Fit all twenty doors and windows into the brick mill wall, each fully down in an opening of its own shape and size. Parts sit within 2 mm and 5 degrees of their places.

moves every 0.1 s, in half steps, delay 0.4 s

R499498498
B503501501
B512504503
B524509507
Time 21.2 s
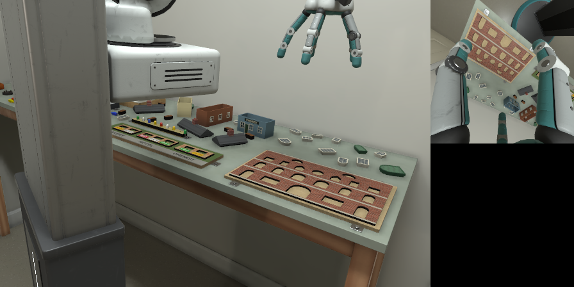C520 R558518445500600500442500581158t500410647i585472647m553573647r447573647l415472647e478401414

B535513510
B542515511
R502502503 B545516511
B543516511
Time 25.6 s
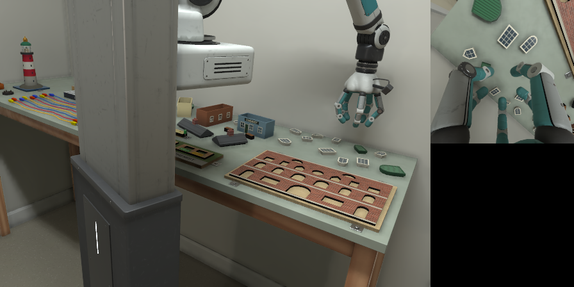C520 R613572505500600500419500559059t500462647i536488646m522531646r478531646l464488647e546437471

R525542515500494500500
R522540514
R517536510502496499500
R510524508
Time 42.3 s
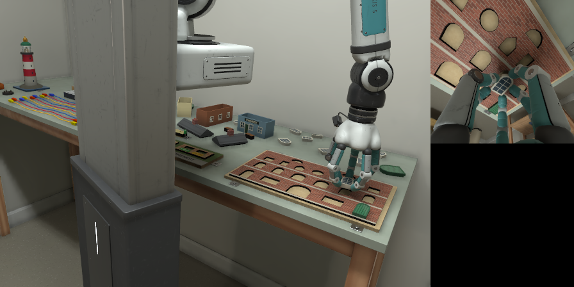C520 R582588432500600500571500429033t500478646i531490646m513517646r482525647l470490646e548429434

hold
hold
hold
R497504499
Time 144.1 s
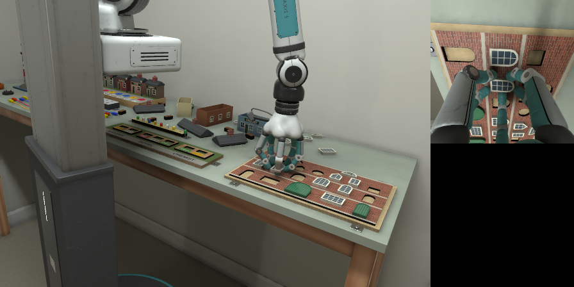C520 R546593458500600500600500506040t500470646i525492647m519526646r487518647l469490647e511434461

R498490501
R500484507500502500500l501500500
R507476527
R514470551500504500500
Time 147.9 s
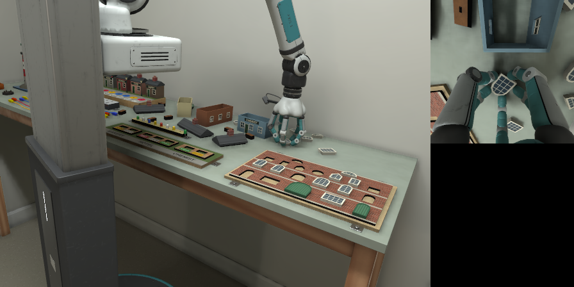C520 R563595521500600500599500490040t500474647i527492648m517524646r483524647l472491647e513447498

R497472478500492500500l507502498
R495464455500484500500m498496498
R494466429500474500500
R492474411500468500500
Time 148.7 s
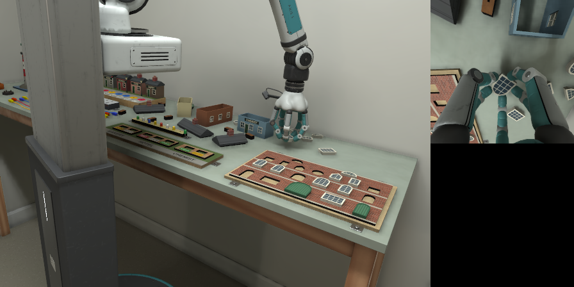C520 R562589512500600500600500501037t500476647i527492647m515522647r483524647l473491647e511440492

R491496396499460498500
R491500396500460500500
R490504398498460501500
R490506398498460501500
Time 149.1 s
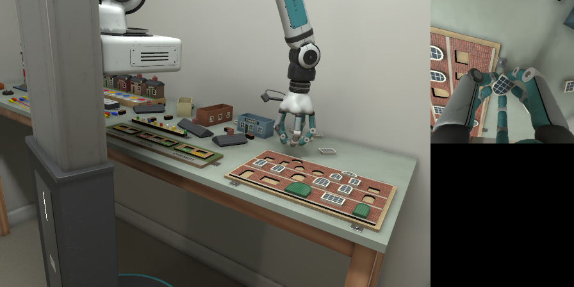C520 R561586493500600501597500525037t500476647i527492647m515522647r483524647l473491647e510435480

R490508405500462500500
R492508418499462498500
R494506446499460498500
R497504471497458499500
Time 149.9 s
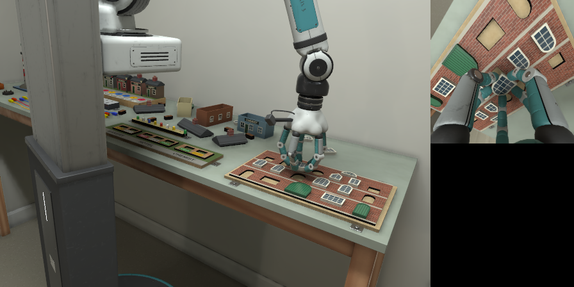C520 R558587452500600501567500574037t500476647i527492647m515522647r483524647l473491647e511434457

R498498501499418498500
R497498499500420500500
R497498499500426500500m498495498r503493498
R497498499500434500500
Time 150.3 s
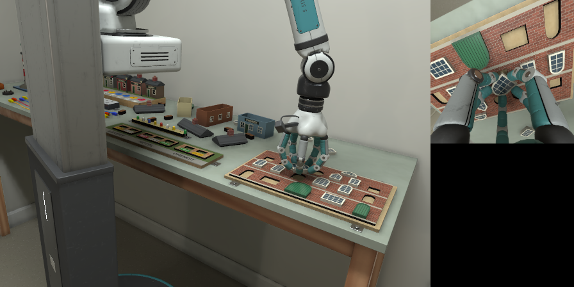C520 R558588449499600500526500597037t500476647i527492647m515522647r483524647l473491647e511435456

R498502501500448500500
R498508501500462500500
R497510499500474500500
R497508499500484500500
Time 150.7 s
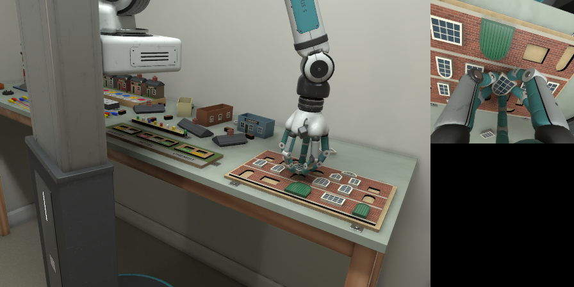C520 R558588449500600500468500595037t500476647i527492647m515522647r483524647l473491647e511435456

hold
hold
hold
hold
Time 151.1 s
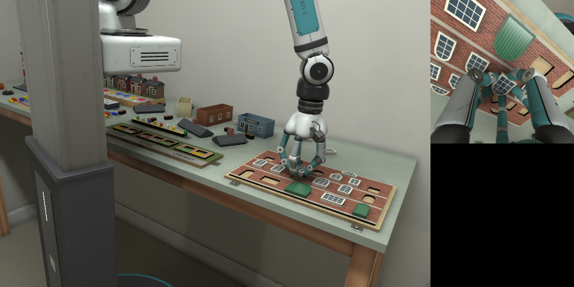C520 R558589450500600500442500582037t500476647i527492647m515522647r483524647l473491647e512436456

hold
hold
R496498501
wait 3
R500502500502498499500
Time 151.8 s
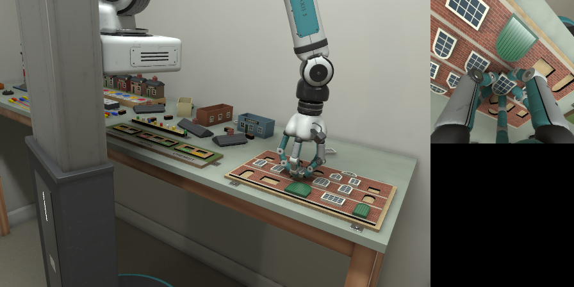C520 R558590450500600500439500579037t500476647i527492647m515522647r483524647l473491647e512436456

R500508500t500504498i495501498m498496498r502495498l505501498
R499508498t500501499i498500499m499499499r501498499l502500499
R499506498t500499500i501500500m500501500r500501500l499500500
R499506498m501501500
R497504499t500499500i501500500r499501500l499500500
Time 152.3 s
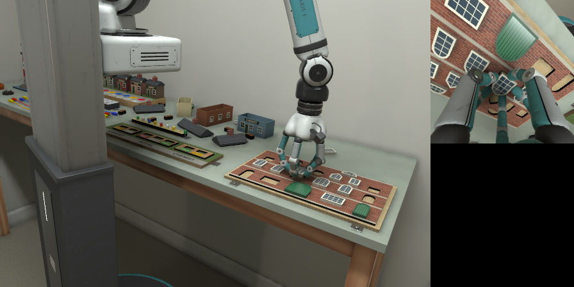C520 R557590450500600500438500579037t500476647i527492647m515522647r483524647l473491647e512437456

Rm501501500l499500500
R497500499t500497500i503499500m502502500r498502500l497499500
Rt500492500i507497500m504505500r496504500l494498500
Ri507497500m503504500r496505500l496498500
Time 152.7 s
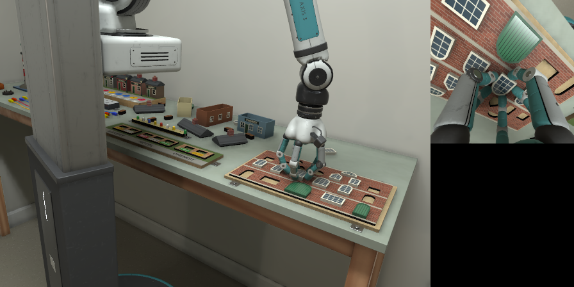C520 R558592450500600500438500578040t500474647i528492647m516523647r483525647l472491647e513438456

Rt500494499i506497499m501502500r497504499l498499500
Rt500497499l501500500
R497498499i500499500r500500499
R497490499t500501500i497501500r501499500l502501500
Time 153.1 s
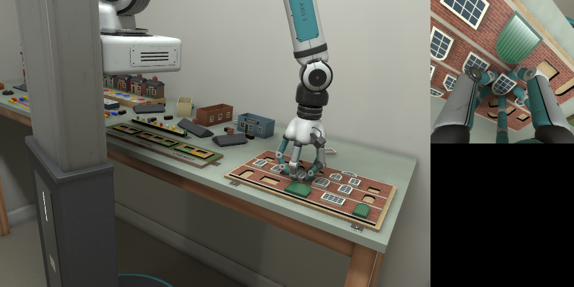C520 R558593450500600500438500578045t500471647i530491647m518525647r481526647l469490647e513438456

R496482505i496501500r502498500
R493472517i497501500r502498500
R485464535t500501500i499500500m499498500r500499500l502501500
R475468562t500504500i497501500m497495500r502497500l505502500
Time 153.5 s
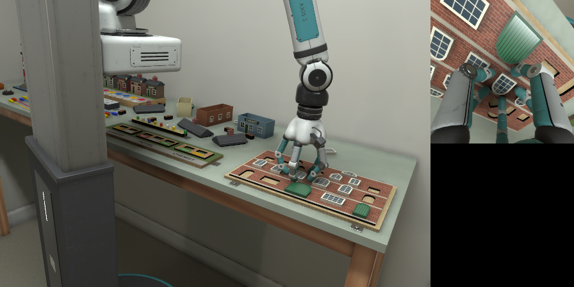C520 R558593450500600500438500578054t500465646i535489646m519527647r478530646l467489647e513438456

R466476584t500507500i494502500m496493500r504495500l505502500
R461484598500502500500t500510500i491503500m497496500r506493500l506502500
R460488603t500505500i496502500m497496500r506492500l506501500
R460488603t500505500i495502500m497496500r503496500l505501500
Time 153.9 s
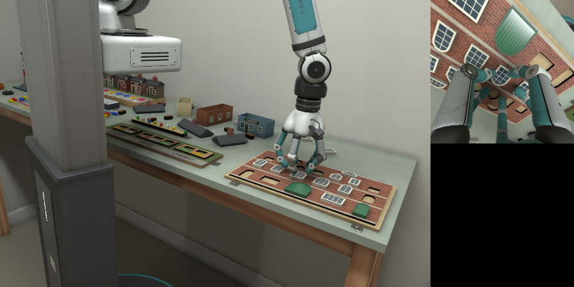C520 R557588453500600500438500578051t500467646i532489646m519527647r480528646l469490647e510434458

R460488603t500501500i499500500m499499500r500499500l502500499
R460488603500502500500t500504498i495502498m497496497r502497498l505502497
R459488602t500501500i499500500m499499500r501499500l501500500
R459488602i499500500m499499500l501500500
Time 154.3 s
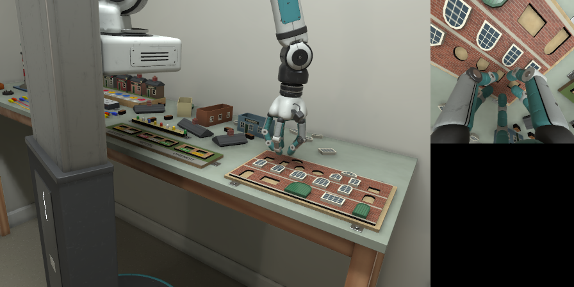C520 R549584473500600500439500579035t500476646i525492647m515521647r485521646l476492647e506429471

R459488602503502501500t500501500i497501499m498497499r502498499l502501499
R461488602t500503499r502497498l504501498
R461488602t500499501i499500501m501501501r500500501l499500501
R461488602t500498501
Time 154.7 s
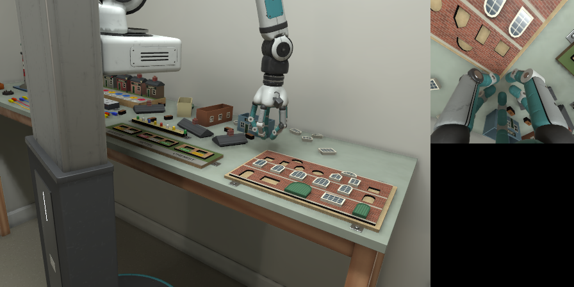C520 R542582493501600499439501579028t500479646i522493646m513518645r487518646l480493645e501426484

R461488602501502502500
R461488602
R461488602
R460488601
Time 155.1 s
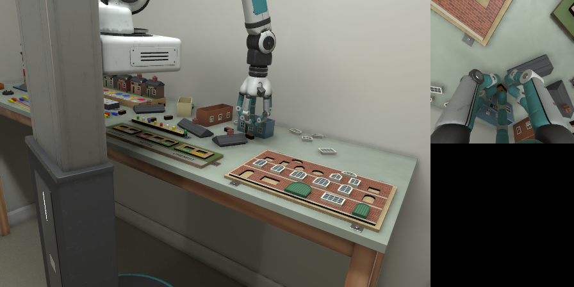C520 R532579518501600499440501580024t500480646i520493645m511516645r488517645l482494645e494424497

R460488601
R460490601503502501500
R463490601
R463492601501502502500
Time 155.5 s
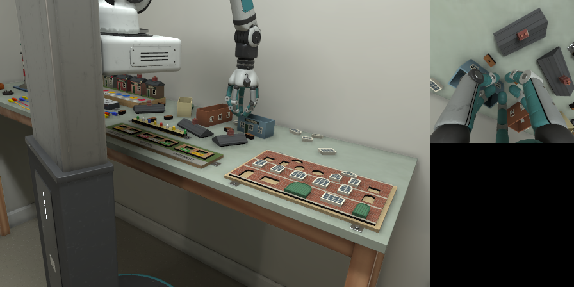C520 R525577538500600499441501581028t500478647i521493647m513518647r487518647l480493647e487425508

R460496601
R460500601
R462504599502502499500
R464510598
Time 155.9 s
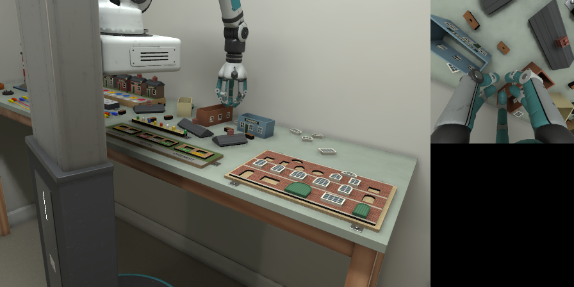C520 R515575563500600500442500581028t500478647i521493647m513518647r487518647l479493647e480428518

R463518594
R470532579
R476546560
R485552537
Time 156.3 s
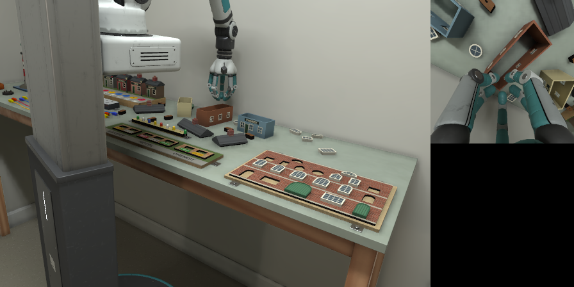C520 R507575586500600499443501582028t500478647i521493647m513518647r487518647l479493647e475434528

R493550517
R498534504
R499518498
R499506498
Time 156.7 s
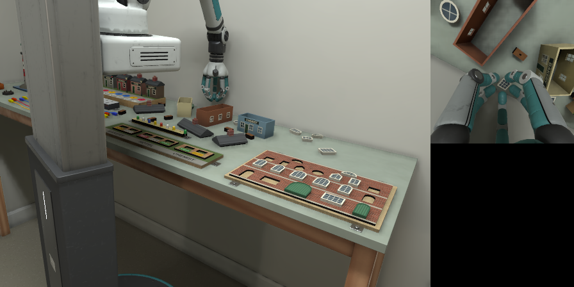C520 R501581602500600499443501582028t500478647i521493647m513518647r487518647l479493647e472446538

R499502498500502500500
hold
R501496497
hold
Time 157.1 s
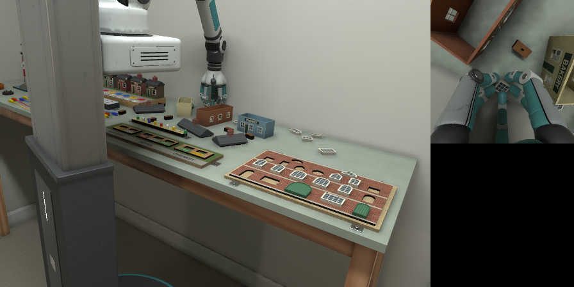C520 R499591606500600500443500582028t500478647i521493647m513518647r487518647l479493647e472453542

hold
R501498494
R501496494
R501496494
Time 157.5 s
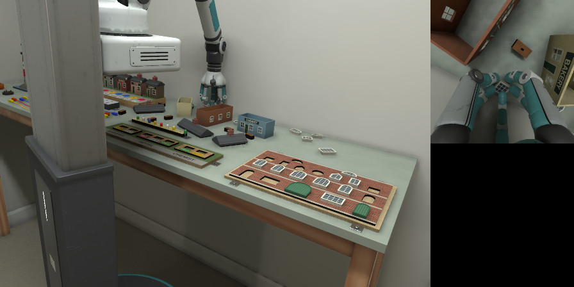C520 R499591607500600500444500583028t500478647i521493647m513518647r487518647l479493647e472454542

hold
R501498497
hold
R501500497
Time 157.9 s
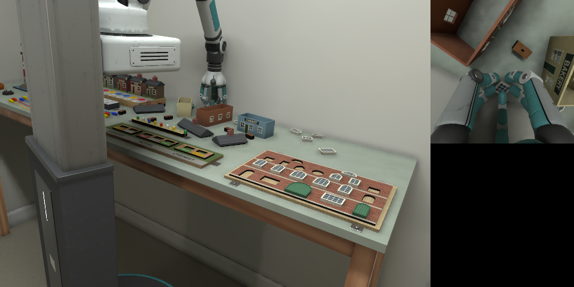C520 R500591606500600500444500583028t500478647i521493647m513518647r487518647l479493647e472453542

R501506497
R501510497
R501510497
R498506497
R493502497
R488502496
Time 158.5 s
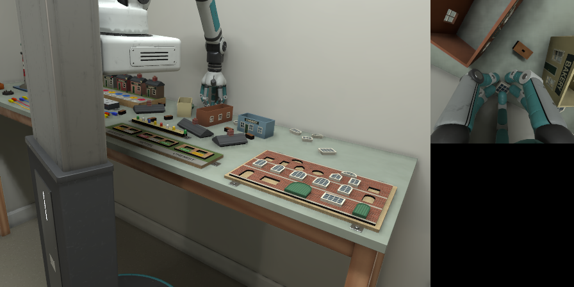C520 R500592606500600500444500583028t500478647i521493647m513518647r487518647l479493647e473454542

R484500494r499501500
R481500494
R482500495
R488496496t500497500i503499500m502502500r497505501l497499500
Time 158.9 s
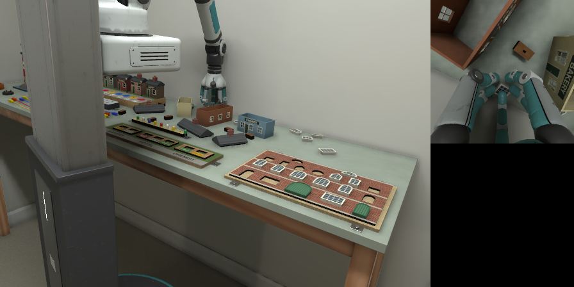C520 R499593606500600500444500583028t500478647i521493647m513518647r488517646l479493647e473455542

R495492496500502500500t500494500i506498500m504505500r494508502l494498500
R498488497500506500500t500495500
R497482495500512500500m502503500r498503500
R495480496501520502500r500500499
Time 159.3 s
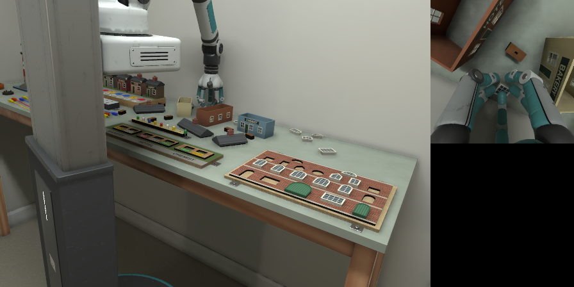C520 R496593606500600500444500583027t500478647i521493647m513518647r488516646l479493647e471454543

R492484498501526502500
R492492498500530500500
R494500499500528500500
R498504501500522500500
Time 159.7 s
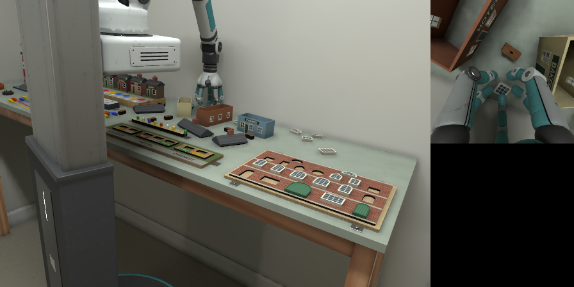C520 R495591605500600500447500585040t500472647i526491647m516522647r483524647l474492647e470452542

R499504503500514500500
R501502502
R500500500
hold
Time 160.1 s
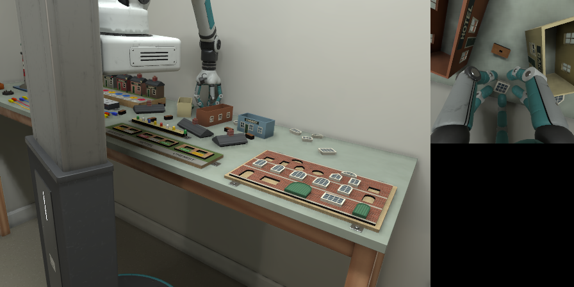C520 R494590606500600500466500594040t500472647i527491647m516523647r483523646l474491647e470451542

hold
hold
R499494496500498500500t500504500i496502500m498497500r502498500l503501500
R498490494500494500500t500505500i495502500m497496500r503497500l505502500
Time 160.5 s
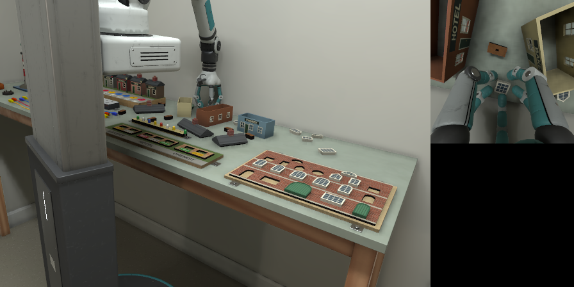C520 R494591606500600500472500596040t500472647i527491647m516523647r483523646l474491647e470452542

R498486494500486500500t500505500i495502500m497496500
R498486494500480500500r503496501
R501490497500474500500t500504499i494502498m497496498r502496499l505501498
R504496502500470500500t500501500i499500500m499499500r501498500l501500500
R507504507500472500500
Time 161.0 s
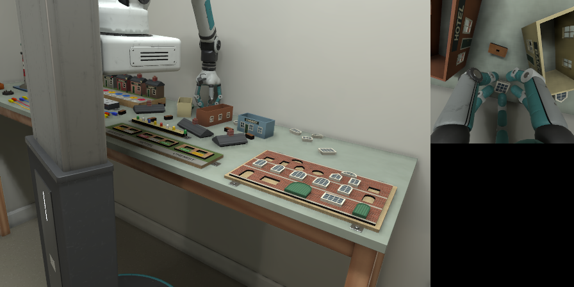C520 R493590606500600500469500595034t500476647i523492647m515520647r485521646l477493647e469451542

R511510509500478500500t500499500
R510508508500486500500t500499500i501500500
R505506504502492499500
R501502502
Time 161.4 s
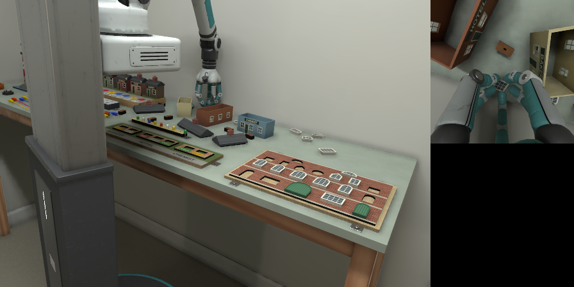C520 R494589606500600500450500587027t500479646i519494646m512517646r487518646l480493646e469450542

hold
hold
hold
R501504497
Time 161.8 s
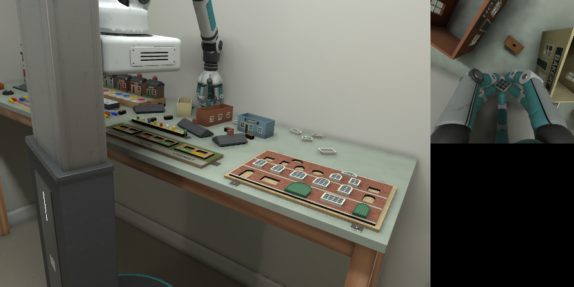C520 R496591608500600500442500582028t500478647i521493647m513518647r487518647l479493647e470453543

R499510496
R499510496
R501506497
R500504493
R498502487
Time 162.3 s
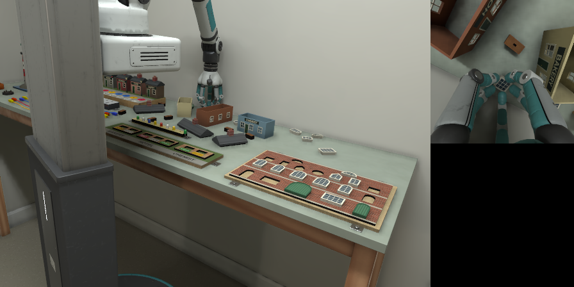C520 R496592608500600500442500582028t500478647i521493647m513518647r487518647l479493647e470454543

R496500481
R497500475
R498500472m501501500
R496500473m502502501
